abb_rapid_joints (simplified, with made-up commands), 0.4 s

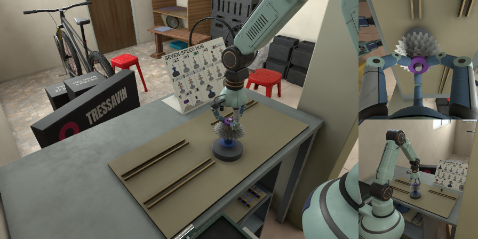R joints 0 23 117 0 35 32, 431 3 971, 1 0 -100, 85 -53 1, 35, tips 0 -25 131, 23 13 132, -22 12 131. Torso joints 319. Base. Camera -4 570 1490, 65 -50 -58, -63 -77 -4
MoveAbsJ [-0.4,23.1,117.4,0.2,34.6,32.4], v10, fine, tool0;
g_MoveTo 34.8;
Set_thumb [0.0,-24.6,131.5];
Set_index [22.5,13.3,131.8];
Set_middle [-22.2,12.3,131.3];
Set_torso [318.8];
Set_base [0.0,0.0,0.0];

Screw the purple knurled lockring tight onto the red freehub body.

MoveAbsJ [-0.7,23.9,117.0,-0.2,34.6,58.8], v10, fine, tool0;
g_MoveTo 19.7;
Set_thumb [0.0,-11.4,123.9];
Set_index [1.6,1.3,117.9];
Set_middle [-2.0,0.5,118.6];
Set_base [0.1,0.1,0.0];
